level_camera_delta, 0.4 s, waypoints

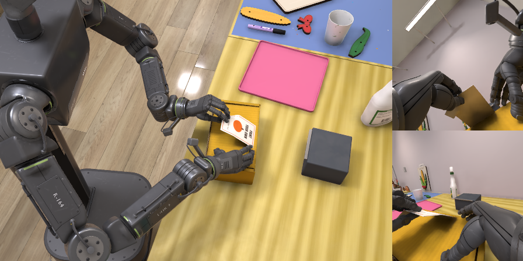R 104 993 615, 17 64 75, 98 -18 -7, 81, tips 11 -6 103, 17 89 104, 3 89 105, -12 90 102, -23 88 86. L 80 944 685, 88 39 -27, -40 92 3, 0, tips 13 -37 104, 18 -45 105, 4 -46 105, -10 -42 101, -24 -42 92. Base. Camera 1091, 0 82 57, 100 0 0

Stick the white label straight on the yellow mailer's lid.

R537471510498502483500t501496501i500499501m500499500r499500500l500500500 L486531502500500500500t501492497i499509496m500504498r500500500 B500500500
